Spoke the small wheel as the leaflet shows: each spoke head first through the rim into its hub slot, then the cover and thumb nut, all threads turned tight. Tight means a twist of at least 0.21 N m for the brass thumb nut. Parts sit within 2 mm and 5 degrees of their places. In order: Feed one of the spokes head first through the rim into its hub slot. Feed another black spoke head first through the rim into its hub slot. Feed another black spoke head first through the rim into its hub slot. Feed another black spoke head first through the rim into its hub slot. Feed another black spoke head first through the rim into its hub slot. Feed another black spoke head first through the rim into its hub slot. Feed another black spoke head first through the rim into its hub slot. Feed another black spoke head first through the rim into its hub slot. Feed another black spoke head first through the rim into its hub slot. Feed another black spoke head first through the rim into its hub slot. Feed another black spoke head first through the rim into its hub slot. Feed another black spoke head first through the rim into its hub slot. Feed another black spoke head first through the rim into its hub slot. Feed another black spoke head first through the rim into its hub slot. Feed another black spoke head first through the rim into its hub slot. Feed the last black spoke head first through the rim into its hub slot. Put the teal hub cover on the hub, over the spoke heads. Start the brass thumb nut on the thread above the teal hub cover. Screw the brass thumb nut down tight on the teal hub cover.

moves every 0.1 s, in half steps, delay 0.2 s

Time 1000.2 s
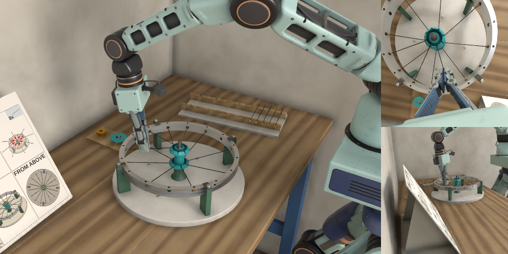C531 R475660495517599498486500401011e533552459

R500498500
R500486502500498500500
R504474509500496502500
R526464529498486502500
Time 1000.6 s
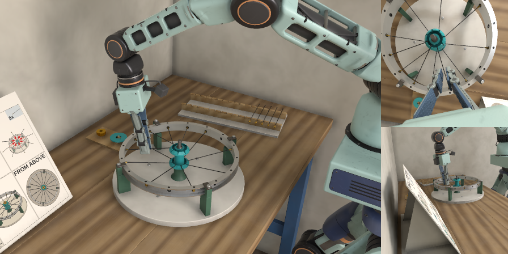C531 R475660495517599498486500401012e533552459

R552462549495474503500e531448515
R575470568495462505500
R591480578495456505500
R594490581495456505500
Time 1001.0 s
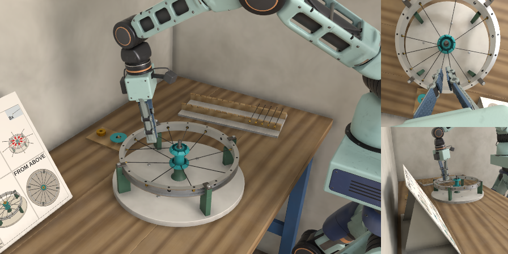C531 R483652503514599498501498400012e540541463

R596494581497454505500
R596498581497454505500e545460547
R598502582497452505500e542466549
R596508581497452505500
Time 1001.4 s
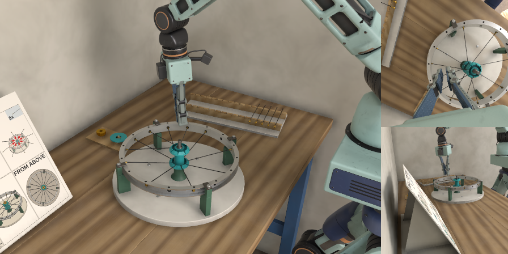C531 R501650518511599498531495405012e548531471

R593512579499454504500
R594516581499456504500
R593520579499456504500
R595524579499454504500
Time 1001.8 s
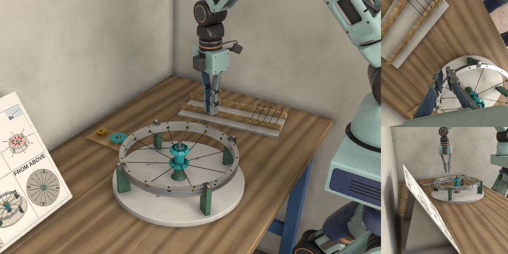C531 R523652536506600499563495422012e558525484

R591528576501456506500e538504566
R582538570501460506500e530512564
R565544556502468502500
R543544536502480500500
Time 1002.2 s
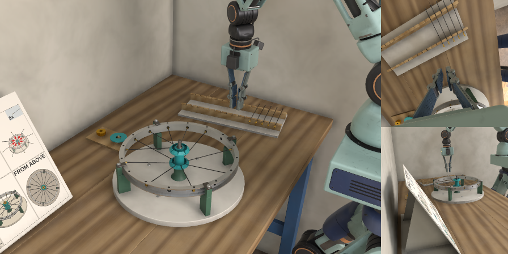C531 R546659555502600499587498451012e568525503

R519534517502490500500
R505518503
R500506500
hold
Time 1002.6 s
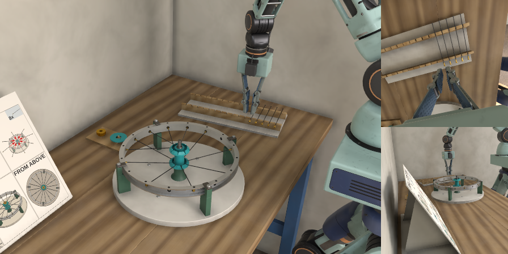C531 R553667562501600499593499463012e570529510

hold
R500516500
R500534500
R500536500
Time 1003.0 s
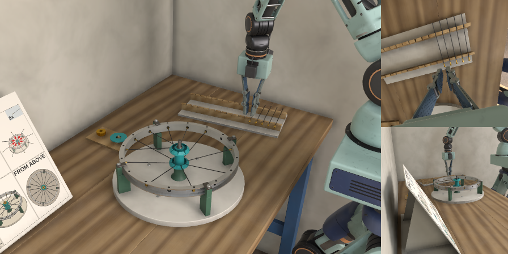C531 R553667562501600500593499463012e569529510

R500524500
R500518500
R502516500
R502510498
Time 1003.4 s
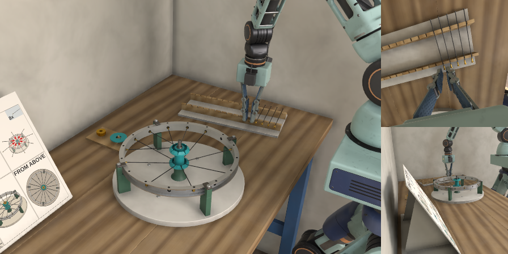C531 R553674562501600500593499463012e567533514

hold
R500500500
hold
R500500500500500500488
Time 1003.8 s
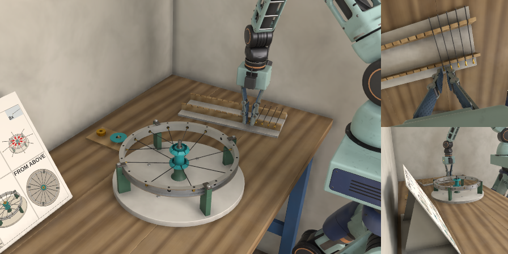C531 R554676562501600500593499463012e567534515

hold
hold
hold
hold
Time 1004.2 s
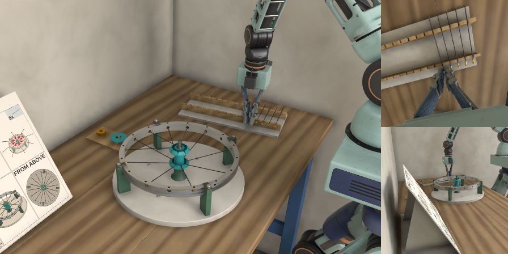C531 R554676562501600500593499463006e567534515

hold
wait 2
R500494500
R498484500
R488466489500502502500
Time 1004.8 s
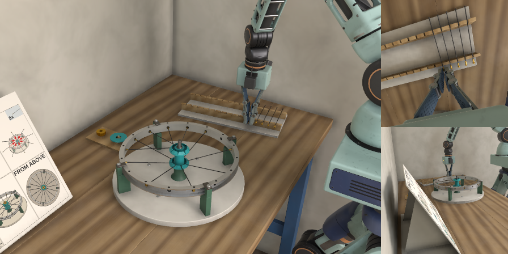C531 R554676562501600500593499463005e568534514

R473450475
R447440453498504502500
R424440436498508502500e484468427
R415446425498510502500
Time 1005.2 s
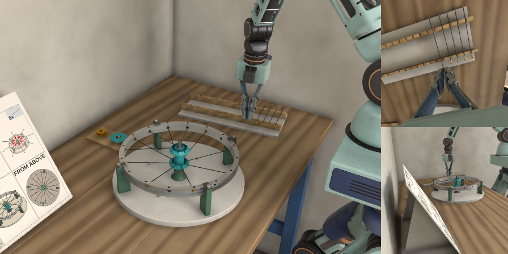C531 R549667558499600500592500462005e569527506

R408452419498510502500
R410462420497510503500
R408466417497510503500
R407470415497510503500
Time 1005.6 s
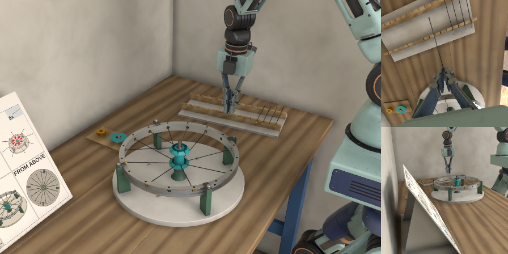C531 R530656541498600499589501455005e565522491

R407476415497510503500e479498448
R405480415497510505500e476504451
R405484411497510505500e477508456
R405486411497508505500e476512460
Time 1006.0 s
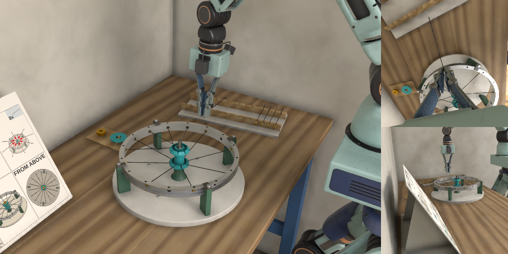C531 R513650525496600498586502449005e562521482

R407488413495508505500e474514463
R406490409495512505500e472518463
R412494408495512505500e472520463
R411492404494514507500e472522461
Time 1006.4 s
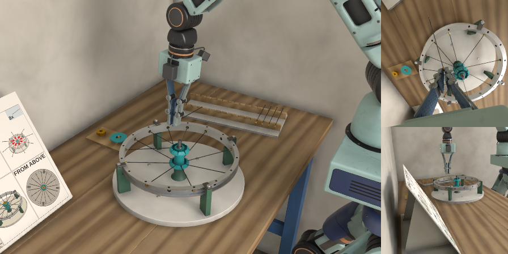C531 R492647506493600496582504443005e556524472

R415492403492518506500e474524461
R420492400490522506500e474526459
R425492399490522506500
R425490399490522506500
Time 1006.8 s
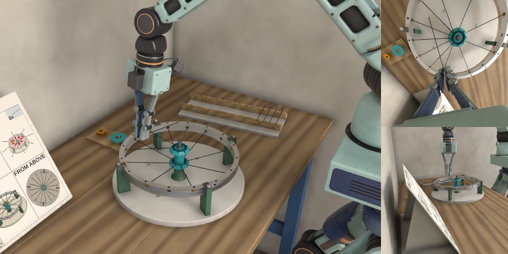C531 R470645482488599493573503432005e548531461

R425492399488522506500
R419496404488516508500
R415502413488510509500
R428516438491500512500
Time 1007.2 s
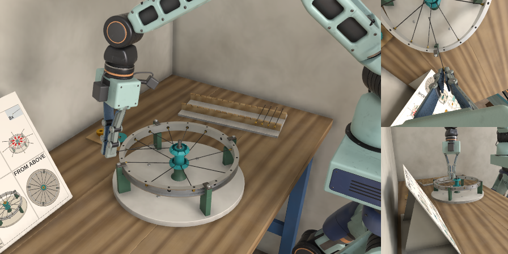C531 R453643459484598488560500420005e542539453

R445528463493494511500
R472530487496496507500
R495526503499498506500e496506499
R505514507
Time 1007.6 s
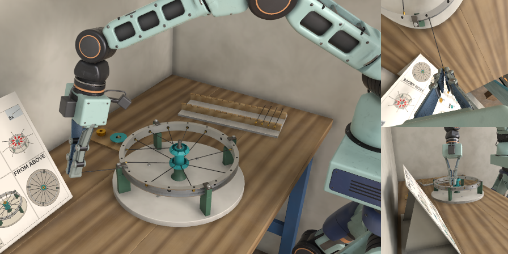C531 R440646447478596483560499420005e536547452

hold
hold
hold
R507502506
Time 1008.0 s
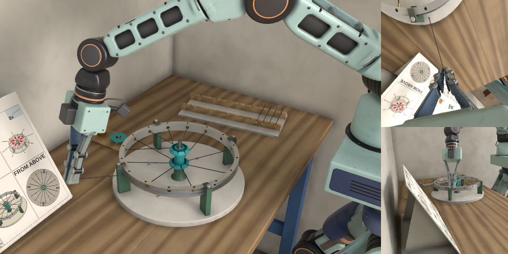C531 R439650447476595482561500421005e536548452

R512504509
R516506512
R516508512
R514506511
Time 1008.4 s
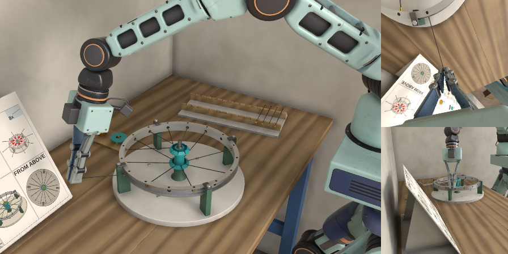C531 R441650449476595482561500421005e537547453

R512504509
R507502506500500498500
hold
hold
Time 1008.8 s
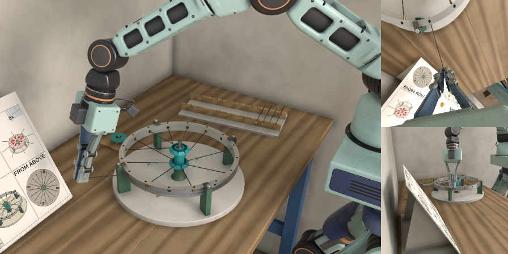C531 R444652451476595482561500421005e538545454

hold
R518500512494500507500
R539502527491500512500
R554504541486500517500
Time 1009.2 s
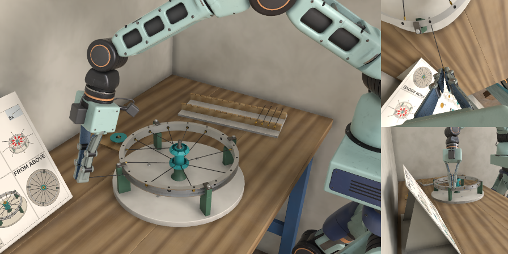C531 R445652452475595481561500421005e539543455

R560510544483500519500
R561518547483500519500e538466603
R561524547485498519500e535482615
R547522535488498516500e528498609
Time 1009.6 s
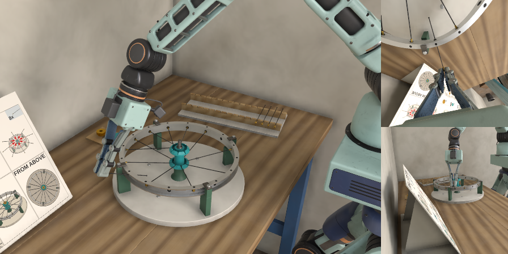C531 R458654461461587470561500420005e547532474

R533518524491498512500e523508589
R518512512494498507500e512508548
Re503504515
hold
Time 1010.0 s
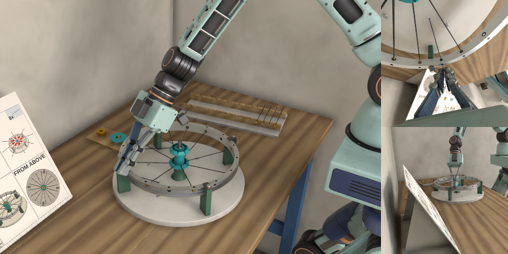C531 R465658466453580464561500421005e552533493

hold
R500500500500500500510
R500500500500500500507
hold
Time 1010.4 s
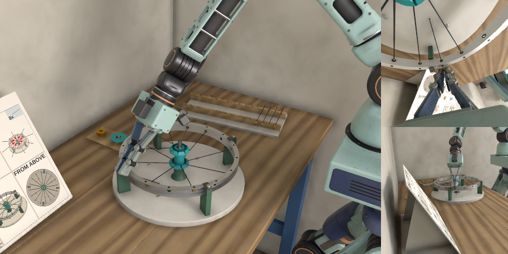C531 R465658466453581464562500421006e552533492

hold
R509494506
R525482518
R537484527498502502500
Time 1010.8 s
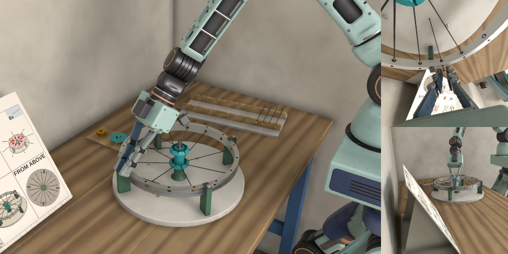C531 R466658467453581464562500421013e553532493

R542506532
R540530532498500502500
R533544526
R518550512498500502500
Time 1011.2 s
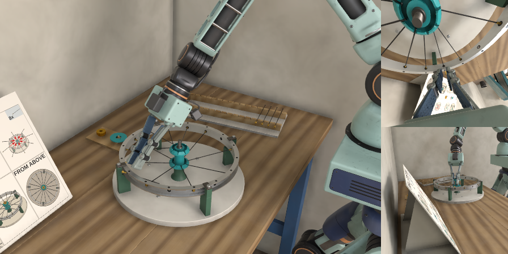C531 R473657473452580464561500421013e558530497

R498548498e487546546
R490534491e484534525
R493516494500500502500e491516510
Re500504502
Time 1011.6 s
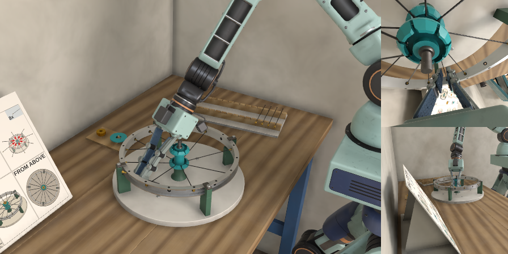C531 R476668474451579462561500421013e558538510

R502498500500500500500
R500498500
hold
hold
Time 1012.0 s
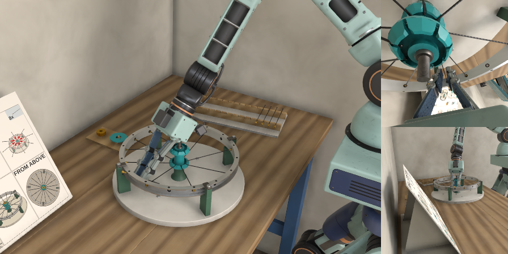C531 R475668474451578462561500421013e557540511

hold
R500500500500500500487
hold
hold
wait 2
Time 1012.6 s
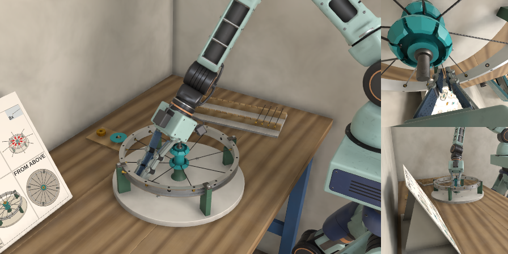C531 R475669474451578462561500421006e557540510

hold
hold
hold
R500500500503500497500
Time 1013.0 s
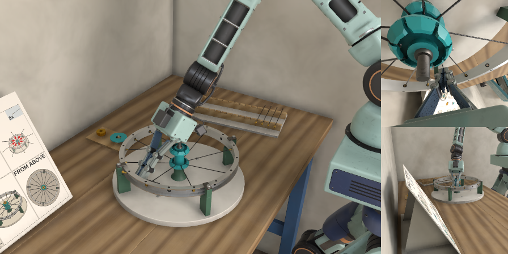C531 R475669474451578462561500421000e557540510

R500498500506500493500
R500496500509500490500
R502496500511500486500
R502496500513500480500
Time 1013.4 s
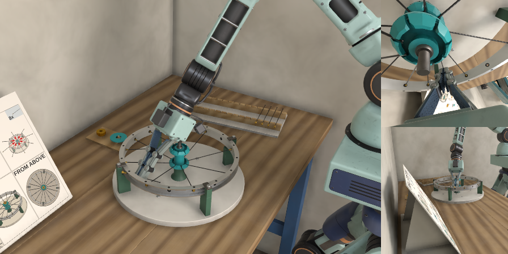C531 R475668474454581464561500421000e555538506

R500492500515500479500
R500492500520500476500
R500490500520500474500
R498490498521500472500
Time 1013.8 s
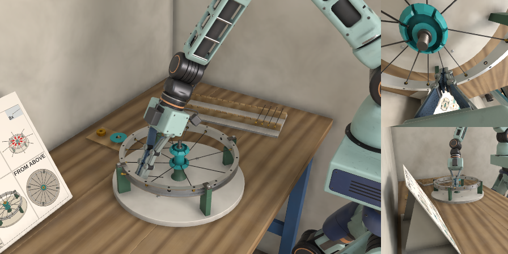C531 R476667475468591475561499421000e549532479

R500490500523500470500
R500490500523500472500
R498492498523500472500
R498492498523500470500
